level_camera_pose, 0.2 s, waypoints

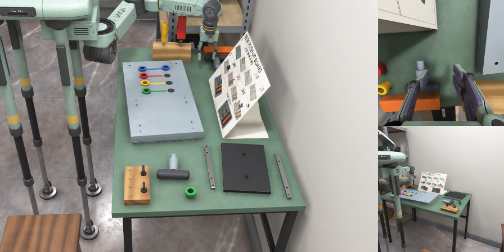R 154 1114 1867, -1 100 6, -100 -1 -4, 54. Base. Camera 1197, 4 64 77, 100 -6 0
R538778717499600506400499496054 B500500500

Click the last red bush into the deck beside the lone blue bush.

R552779722500600509400500500054
